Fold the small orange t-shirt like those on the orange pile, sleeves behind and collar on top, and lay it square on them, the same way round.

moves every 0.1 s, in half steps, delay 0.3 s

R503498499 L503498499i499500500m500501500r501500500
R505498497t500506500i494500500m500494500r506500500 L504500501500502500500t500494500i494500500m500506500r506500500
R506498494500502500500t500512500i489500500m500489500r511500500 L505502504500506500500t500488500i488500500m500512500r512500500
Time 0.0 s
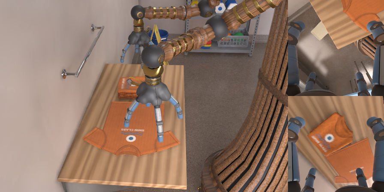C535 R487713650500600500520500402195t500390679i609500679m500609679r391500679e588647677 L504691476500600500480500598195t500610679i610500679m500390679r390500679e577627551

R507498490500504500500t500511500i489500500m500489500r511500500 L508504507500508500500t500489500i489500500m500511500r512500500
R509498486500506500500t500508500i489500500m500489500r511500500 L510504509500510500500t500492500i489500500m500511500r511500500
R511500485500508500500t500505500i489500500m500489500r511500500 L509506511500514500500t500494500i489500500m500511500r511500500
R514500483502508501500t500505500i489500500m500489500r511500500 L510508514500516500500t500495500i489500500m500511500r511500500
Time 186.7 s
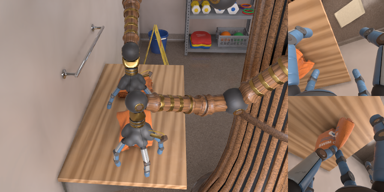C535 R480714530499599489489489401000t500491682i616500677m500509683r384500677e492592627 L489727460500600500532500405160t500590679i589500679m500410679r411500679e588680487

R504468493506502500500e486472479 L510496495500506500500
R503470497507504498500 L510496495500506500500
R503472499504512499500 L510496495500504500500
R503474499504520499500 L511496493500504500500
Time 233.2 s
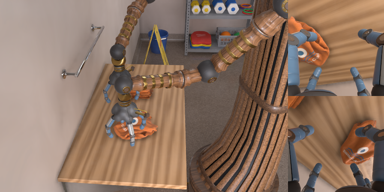C535 R462744588502600492512492401138t500417679i574500679m500575679r426500679e503623674 L472744520498600508537508407138t500583679i572500679m500425679r425500679e572679550

R503500497504514501500t500510500i488500500m500488500r512500500 L503500505496480499500t500491500i488500500m500512500r512500500
R504500495504514499500t500511500i488500500m500488500r512500500 L503502505498480499500t500489500i488500500m500512500r513500500
R504500495504514499500t500512500i488500500m500488500r512500500e495502482 L503502503498480499500t500488500i488500500m500513500r513500500
R504502495502514501500t500512500i488500500m500487500r512500500 L503502503498480499500t500488500i488500500m500513500r513500500
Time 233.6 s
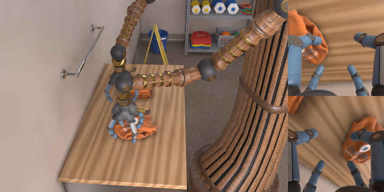C535 R462744588501600495500495400107t500432679i557500679m500558679r443500679e503623673 L472744521498600505553505415109t500569679i556500679m500441679r441500679e572679552

R504502495502516501500t500512500i488500500m500487500r512500500 L503500505498480499500t500488500i488500500m500513500r513500500
R504500495504516501500t500512500i488500500m500487500r512500500 L504500508496480499500t500487500i488500500m500513500r513500500
R504500495504514501500t500512500i495500500m500494500r505500500 L504502508496480499500t500487500i494500500m500506500r507500500
R506502495504514499500t500512500i494500500m500494500r505500500 L503502505499480497500t500487500i495500500m500507500r506500500
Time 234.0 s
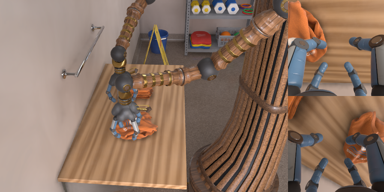C535 R462745587500600497488497401075t500447679i543500679m500542679r458500679e503623671 L472745522498600503565503424077t500553679i541500679m500456679r457500679e572679554

R506502495503514499500t500512500r504500500 L503502503499480497500t500494499i498500499m500503499r503500499
R504502493502514501500t500502499i493500498m500493498r507500498e497502484 L503502505498482499500t500495498i489500496m500513496r512500496
R504500495504514501500t500508496i484500493m500484493r517500493 L504502508498482499500t500497500i499500500m500502500r501500500
R504500495502512501500t500501500i498500499m500499499r501500499 L504500508498484499500t500497501m500499501r498500501e490490512
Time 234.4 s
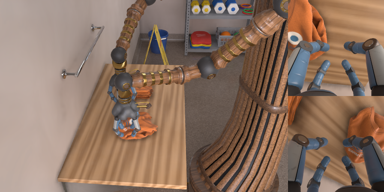C535 R463746586500600499479499402055t500461679i536500679m500536679r464500679e503624669 L472745523500600501575501434057t500540679i535500679m500463679r464500679e572678556

R504502495500508500500t500507499i494500498m500495498r505500498 L505502506498490499500t500497501
R504502495500504500500t500510497i490500496m500490496r510500496 L504502508
R504502493502504501500t500498502i507500503m500507503r494500503 L504502508500496500500
R504502493502504501500t500495503 L503504509
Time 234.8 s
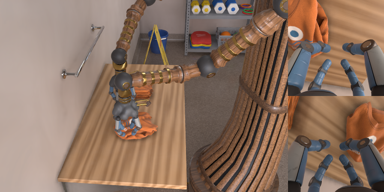C535 R463747585500600500470500405039t500468677i526500676m500527676r473500675e502624668 L472746525500600500582500443050t500535679i534500679m500466679r466500679e572677558

R505504491500504500500 L503504509500496500500
R505504491500504500500 L503504509500494500500
R505504491500504500500 L503504509
R505504491499504502500r499500500 L503504511500496500500
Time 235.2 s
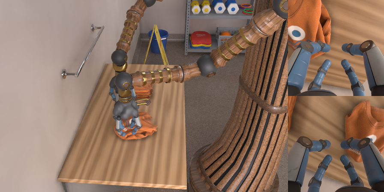C535 R463747584500600501467501406048t500466679i533500679m500533679r467500678e502625666 L472747527500600500583500445050t500535679i534500679m500466679r465500679e572677559

R505504491499504502500 L503504511500496500500
R505504491500504500500 L503504511499496502500
R505504491500506500500 L505506512499496502500
R505504491 L504506514502496501500
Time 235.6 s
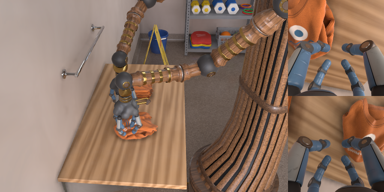C535 R464749582500600500464500407050t500466679i534500679m500535679r466500679e502627665 L472749530500600500585499448050t500535679i534500679m500466679r465500679e573677560

R505504491500504500500 L503504511502496501500
R505504491500504500500 L503504509500496500500
R505504491 L503504509500496500500
R505502491500502500500 L504502508
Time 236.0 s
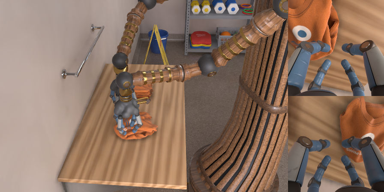C535 R464750580500600500461500408050t500466679i534500679m500535679r466500679e502628663 L472750533500600500587500451050t500535679i534500679m500466679r465500679e574678561

R504500493 L502502507500498500500
R504500495500502500500 L503502505
L503500503
R503500499 L504498501
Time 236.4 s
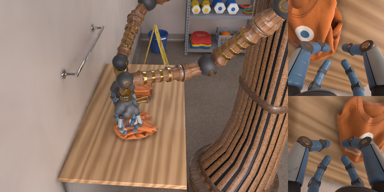C535 R465751579500600500459500409050t500466679i534500679m500535679r466500679e502629662 L472751535500600500588500453050t500535679i534500679m500466679r465500679e574678561

hold
R503498499
hold
hold
R503502497 L503504499
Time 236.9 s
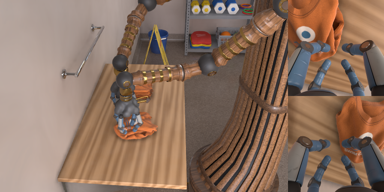C535 R465752579501600500459500409050t500466679i534500679m500535679r466500679e503630661 L472751535500600500588500453050t500535679i534500679m500466679r465500679e574678562

R504508495 L503508499
R504514493 L503514497
R504518493e500510479 L504520495
R504522493 L506522495
R502522494 L503522497
R505522497 L503522497
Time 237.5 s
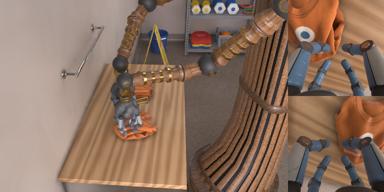C535 R465754578501600500459500409050t500466679i534500679m500535679r466500679e503631659 L472754535500600500588500453050t500535679i534500679m500466679r465500679e574678561

R503522499 L503522499
R503522499 L503522499
R503522499 L504524499
R503522499 L504522499e490494497
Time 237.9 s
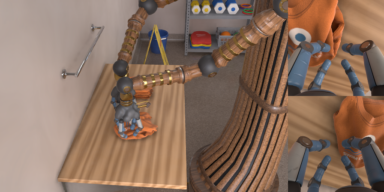C535 R465759577501600500459501409050t500466679i534500679m500535679r466500679e504635657 L473759535500600500588500453050t500535679i534500679m500466679r465500679e574678559

R503520499 L503520499
R503516499 L503516499
R503510499 L503510499i501501500
R503504499 L503506499
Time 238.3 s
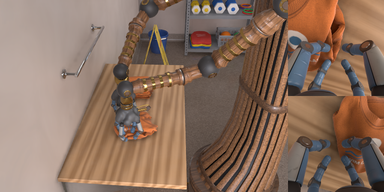C535 R465765577501600500459500409050t500466679i535500679m500535679r466500679e505638655 L473765535500600500588500453050t500535679i534500679m500466679r465500679e574678559

hold
Li502500501
hold
hold
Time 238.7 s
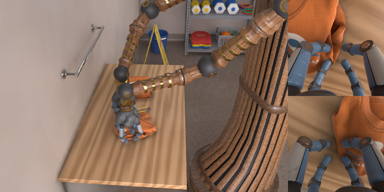C535 R465767577501600500459500409050t500466679i534500679m500535679r466500679e506639654 L472766535500600500588500453050t500535679i534500678m500466679r465500679e573678558

Li503500502m501499500
R503502499
Ri501500500
Lm500499500
hold
R502502501 Li503500502
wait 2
R503504499 L505502497
Ri501500501 Li504500502
R504502501
Ri501501501 L503502499
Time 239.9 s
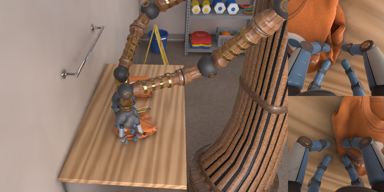C535 R465767577501600500459500409049t500466679i535500678m500534679r466500679e506639654 L473766535500600500588500453050t500535679i534500679m500465679r465500679e573678558

Li504501502
Rm501501500 Lm500501500
Ri502500501
hold
hold
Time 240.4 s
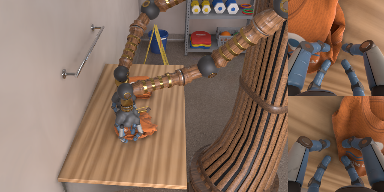C535 R465767577501600500459500409050t500466679i535500679m500535678r466500679e506639655 L472766535500600500588500453049t500535679i534500679m500466679r465500679e573678558

R503502499t500504500i498500501m500498501r503500500 Lt500496500i498500501m500503500r504500500
Rt500505500i496500500m500496500r505500500 Lt500495500i495500500m500505500r505500500
R503502497t500505500i495500500m500496500 L504502501t500495500i495500500r506500500
R503504497t500505500i495500500m500495500r505500500 L502502501t500495500i495500500m500505500r506500500
R503502497t500505500i495500500m500496500r505500500 L502502501t500495500i495500500m500505500r506500500
R503502497t500505500i496500500m500496500r505500500 L502502501t500495500i495500500m500505500r506500500
R503502497t500505500i496501500m500496500r505500500 L502504501t500495500i496500501m500506500r506500500
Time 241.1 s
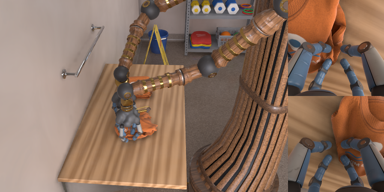C535 R465767576501600500459500409037t500473679i529499679m500530679r471500679e506640654 L472766535500600500588500453037t500528679i528500679m500471679r472500679e573678558

R503502497t500505500i496501500m501496500r505500500 L502502501t500495500i496499501m500506500r506500500
R503502497t500505500i496501500m501496500r505500500 L502502501t500495500i495499500m500506499r506500499
R503502497t500505500i496501500m501495500r505500500 L502504501t500494500i494499500m501507499r507500499
R503502497t500505500i496501501m501495500r506500500 Lt500494500i495499500m501507500r506500500
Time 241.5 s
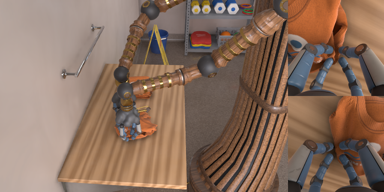C535 R466767576501600500459500409027t500479679i525499678m499526679r477500679e506640653 L472766536500600500588500453025t500521679i523501679m499476680r479500680e573678559

R503502497t500505500i496501501m501495500r506500500 L500502500t500494500i495499500m501506500r505500500
R503502497t500505500i496501501m501495500r506500500 L502504501t500494500i494499500m501507499r506500500
R504504495t500506500i495501500m501494500r506500500 L502504501500498500500t500494499i494498499m501508498r507500499
Rt500506500i494502500m501494500r506500500 L502504501t500494499i499498499m501508498r507500499
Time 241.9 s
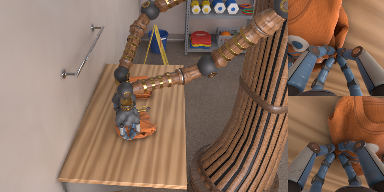C535 R466767575501600500459500409016t500486679i520498679m499521679r484500679e506640653 L472766537500600500588500453013t500514679i518502679m499481680r485500680e573678559

R503504497t500506499i494502499m501493499r507500499 L502504501t500494499m501507499r508500500
R503504497t500507499i497502500m501493499r508500500 Lt500494499m501502499r509500500
R506504495t500508500i500502500m501498499r509499500 L504504501t500492500r510501499
Ri498502499m501496498r511499498 L503504503t500488497i494499497m501511495r514501493
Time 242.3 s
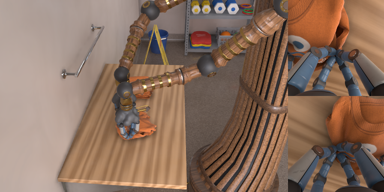C535 R466767574501600500459500409007t500490680i516498679m499517680r488501681e506640653 L472766537500600500588500453005t500510680i516502679m499486680r489499682e573677559

Rt500514491i483502491m501482490r523499488 Lt500482488i480499489m501525486r530501484
Rt500523483i470502481m501469481r536498477 Lt500473480i469499480m501536476r543502472
R503504497t500528478i464501474m501463473r545497468 Lt500471478i468498477m500538472r545502468
R505502497t500528480i466502476m501464475r544497469 Lt500472480i470498479
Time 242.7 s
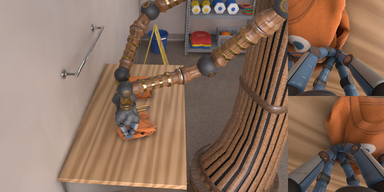C535 R466767574500600500459500409001t500493681i513499678m499514679r490503683e506640652 L472766538500600500588500453000t500508682i512502677m500488679r492498683e573677559

L504504499m499537473r544502469
hold
hold
hold
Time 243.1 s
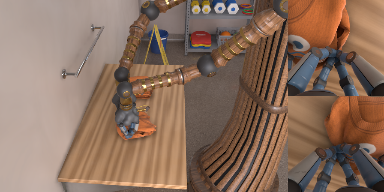C535 R466767574500600500459500409000t500492681i512498678m500512679r491502683e506640652 L471766538500600500588500453000t500509681i512502677m501489679r493498682e573677559

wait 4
R504498499 L504500499
R506494500 L504496499
R506490500i466502475 L506490500
R506484500 L506484500
R506478500 L506480500
R504474499 L508478500
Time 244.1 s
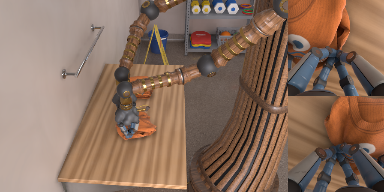C535 R467766574500600500459500409000t500492681i512498678m500512679r491502683e505639653 L472765538500600500588500453000t500509681i512502677m501489679r493498682e573678559

R505474497 L506476500
R507476498 L506476500
R507478498 L506478500
R506476500 L506478500
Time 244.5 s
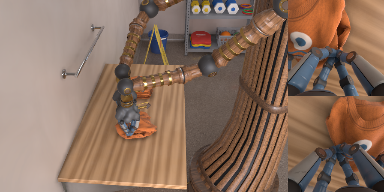C535 R467761574500600500459500409000t500492681i512498678m500512679r491502683e505637655 L473760538500600500588500453000t500509681i512503677m501489679r493498682e575678561

R506476500e494484500 L506478500
R506476500 L506478500
R507476498 L507478498
R507476498 L507478498
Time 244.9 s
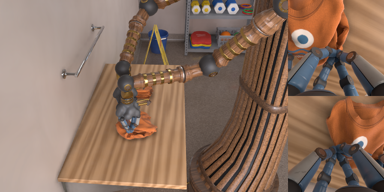C535 R468756574500600500459500409000t500492681i512498678m500512679r491502683e504633657 L473756539500600500588500453000t500509681i512503677m501489679r493498682e576679562

R504478499 L506478500
R504480499 L506480500
R505484497 L504486499
R504490499 L503490499
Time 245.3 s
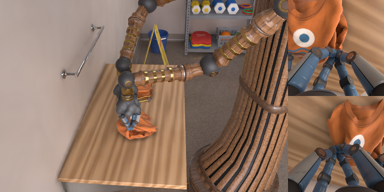C535 R469751574500600500459500409000t500492681i512498678m500512679r491502683e503631659 L474751539500600500588500453000t500509681i512503677m501489679r493498682e577679562

R504494499 L503494499
hold
hold
hold
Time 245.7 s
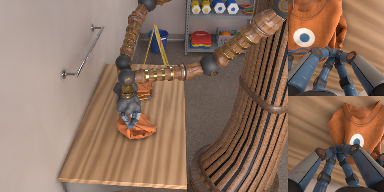C535 R469750574500600500459500409000t500492681i512498678m500512679r491502683e502630660 L474750539500600500588500453000t500509681i512503677m501489679r493498682e577679563

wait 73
R504494499 L504494499
R504490499499502502500 L506490500
R506484500 L509484499
R508480502 L511480499502502501500e496494507
R510476503498502499500 L511476499
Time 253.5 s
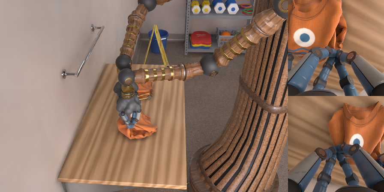C535 R470749574500600500458500409000t500492681i512498678m500512679r491502683e502629661 L475749539500600500588500453000t500509681i512503677m501489679r493498682e577679563

R512472502 L513474498502500501500
R514468502498502499500e496482511 L515470498502500501500
R515466500498502499500 L515466498504500499500
R516462501496502499500 L517462499
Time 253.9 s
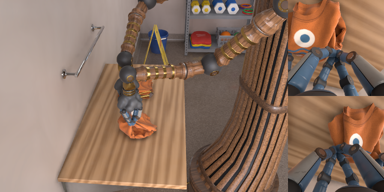C535 R472743575500600499457499410000t500492681i512498678m500512679r491502683e502627664 L477743539499600501588501453000t500509681i512503677m501489679r493498682e579679564

R518462503496502499500 L519462500503502499500
R518462503 L518462502502502501500
R516462501498502499500 L519462500504500501500
R518462502498502499500e498480514 L520462498504500499500
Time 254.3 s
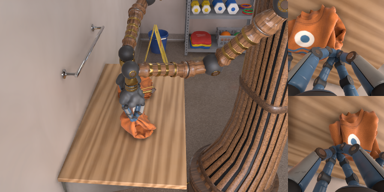C535 R475735576500600496456497410000t500492681i512498678m500512679r491502683e502623669 L480735539499600503588502452000t500509681i512503677m501489679r493498682e581680565

R518462503e498478514 L520464498
R518462502499500497500e500482515 L519464500503500499500
R520462502e502484515 L520464502
R520464502498498499500e502484515 L523464501
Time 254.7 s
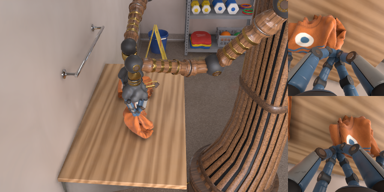C535 R478728576500600495455496411000t500492681i512498678m500512679r491502683e502618673 L484728539499600505588504452000t500509681i512503677m501489679r493498682e582681566

R520464502498498499500e502484515 L523464501502498501500
R520464502e500482513 L523464501
R521462500498500499500 L521464500503498499500e493488517
R520464502 L519464500e487474536
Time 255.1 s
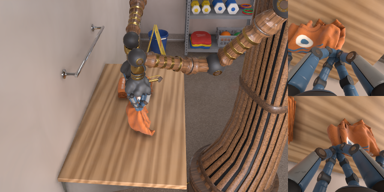C535 R482720577501600493456494411000t500492681i512498678m500512679r491502683e502614677 L488720540498600507588505453000t500509681i512503677m501489679r493498682e584681568

R518464503498498499500 L518462502503500499500e484462552
R516462501 L520460504e485458554
R517462499 L518460502e484456552
R517462499 L519462500500498500500e483456547
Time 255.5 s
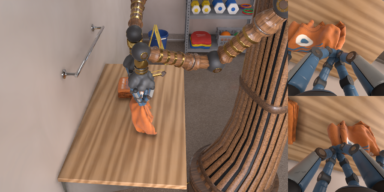C535 R485713578501600492456493410000t500492681i512498678m500512679r491502683e503609681 L492713540498600508588506454000t500509681i512503677m501489679r493498682e583677575

R516460501 L516462501e484458543
R516460501498498499500 L516462501e484458539
R516462501 L516460501501500498500e483458534
R515462500 L516460503e484458531
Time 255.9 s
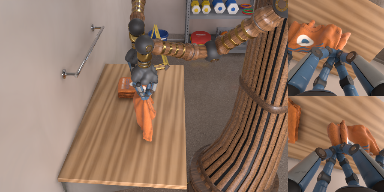C535 R488705578501600492456493410000t500492681i512498678m500512679r491502683e503605683 L495705541498600509589506454000t500509681i512503677m501489679r493498682e582669585

R515462498 L515464500e485460529
R513468500 L513468500e486466523
R511472499 L511470499500498500500e488470519
R509474499 L510474501e489474515
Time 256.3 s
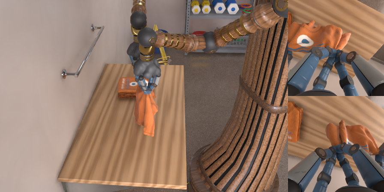C535 R491696579501600490457492410000t500492681i512498678m500512679r491502683e503600685 L498697541498599510589506454000t500509681i512503677m501489679r493498682e579660593

R509478499499498497500 L508480500e490478512
R506484500 L506484500e490476512
R506488500500500500500 L507488498e490476512
L504492499
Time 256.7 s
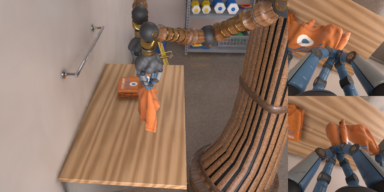C535 R493691579502599490458492410000t500492681i512498678m500512679r491502683e503597686 L500691542498599510589507455000t500509681i512503677m501489679r493498682e578655597

hold
R503498497
hold
hold
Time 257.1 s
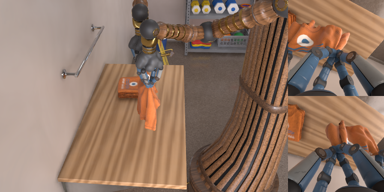C535 R493690579502599490458492410000t500492681i512498678m500512679r491502683e504597686 L500690542498599510589506455000t500509681i512503677m501489679r493498682e578652599

hold
hold
hold
hold
